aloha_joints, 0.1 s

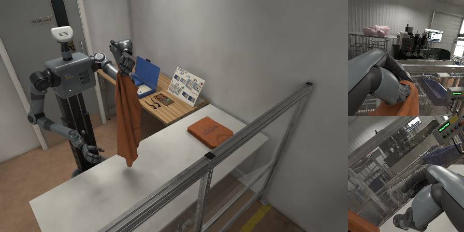R joints -16 20 -16 110 116 16 -24, 553 -171 1078, 78 60 -19, 63 -77 13, 47, tips 17 15 124, 26 78 125, 6 78 124, -15 79 121. L joints 64 17 -2 107 41 -88 58, 618 21 1621, 21 -76 -61, -94 0 -33, 0, tips 16 -44 121, 24 -56 126, 6 -53 125, -13 -48 121. Torso joints 911. Base. Camera 1585 -662 2195, -51 61 -60, 75 66 2
[1.121, 0.292, -0.038, 1.873, 0.714, -1.529, 1.007, 0.00, 0.016, -0.044, 0.121, 0.024, -0.056, 0.126, 0.006, -0.053, 0.125, -0.013, -0.048, 0.121, -0.277, 0.349, -0.286, 1.915, 2.028, 0.282, -0.411, 0.49, 0.017, 0.015, 0.124, 0.026, 0.078, 0.125, 0.006, 0.078, 0.124, -0.015, 0.079, 0.121, 0.911, 0.000, 0.000, 0.000]

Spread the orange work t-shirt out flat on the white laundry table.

[1.120, 0.292, -0.038, 1.874, 0.714, -1.529, 1.007, 0.00, 0.021, -0.069, 0.108, 0.022, -0.033, 0.115, 0.006, -0.043, 0.120, -0.013, -0.047, 0.121, -0.275, 0.221, -0.324, 1.878, 1.976, 0.383, -0.386, 0.49, 0.017, 0.015, 0.124, 0.026, 0.079, 0.125, 0.006, 0.078, 0.124, -0.016, 0.079, 0.121, 0.911, 0.000, 0.000, 0.000]
